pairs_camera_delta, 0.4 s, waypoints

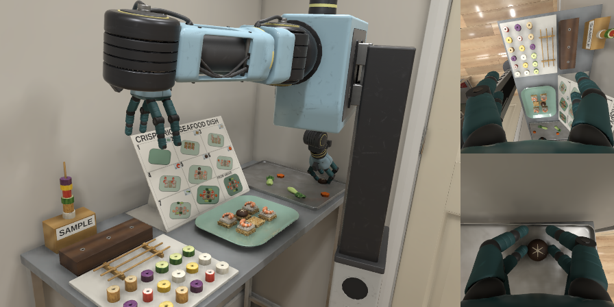R 379 91 1528, 32 67 67, 78 21 -59, 25, tips 19 -21 130, 19 21 130, -19 25 131, -19 -24 131. L -170 -41 822, -4 95 30, -70 -24 67, 112, tips 19 66 131, 19 -66 131, -19 -66 131, -19 66 131. Base. Camera 560, 4 -95 -30

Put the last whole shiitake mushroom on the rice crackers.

R: position x=+1 y=-18 z=-5 rotation rx=+0.0 ry=+0.0 rz=+0.1 grip=+3 thumb thumb_x=+0 thumb_y=-2 thumb_z=+2 index index_x=+0 index_y=+2 index_z=+1 middle middle_x=+0 middle_y=-3 middle_z=+1 ring ring_x=+0 ring_y=+2 ring_z=+1 | L: position x=+0 y=-1 z=+1 | base forward=+0 left=+0 turn_left=+0.0
